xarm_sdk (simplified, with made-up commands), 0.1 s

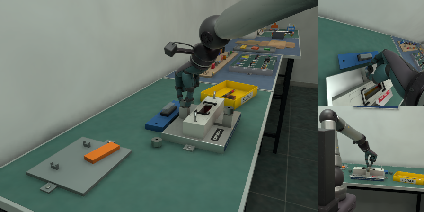R 647 -17 77, 0 0 -100, 85 -53 0, 12, tips 12 28 124, 17 64 126, 7 45 63, -10 43 56, -22 42 51. Camera 269 613 346, 56 -75 -36, -80 -60 0
arm.set_servo_cartesian([647.1, -17.4, 76.7, 180.0, -0.3, 58.3])
arm.set_gripper_position(104)
arm.move_thumb(11.9, 27.9, 124.0)
arm.move_index(16.6, 64.2, 125.5)
arm.move_middle(6.8, 45.2, 62.9)
arm.move_ring(-10.5, 42.9, 56.1)
arm.move_little(-22.0, 41.5, 51.3)

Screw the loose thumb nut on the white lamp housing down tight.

arm.set_servo_cartesian([647.0, -16.8, 78.1, 180.0, 0.1, 58.8])
arm.set_gripper_position(164)
arm.move_thumb(12.0, 20.5, 124.0)
arm.move_index(17.1, 72.2, 125.5)
arm.move_middle(6.8, 44.7, 65.4)
arm.move_ring(-10.6, 43.0, 57.6)
arm.move_little(-21.8, 41.0, 52.9)
